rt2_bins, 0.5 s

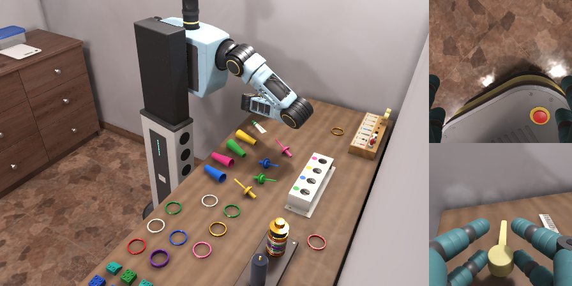R 413 -205 849, 96 -8 -26, -8 -100 0, 19, tips 19 -18 131, 19 18 131, -19 20 132, -19 -20 132. L 144 252 429, -8 23 -97, 82 -54 -19, 112, tips 19 66 131, 19 -66 131, -19 -66 131, -19 66 131. Base. Camera -891 -974 1665, 60 54 -59, 67 -74 0

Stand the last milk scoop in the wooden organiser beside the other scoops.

0 128 128 129 128 128 128 210 128 128 128 128 128 128 128 126 128 128 130 127 128 128 128 128 128 128 0 128 128 128 128 128 128 128 128 128 128 128 128 128 128 128
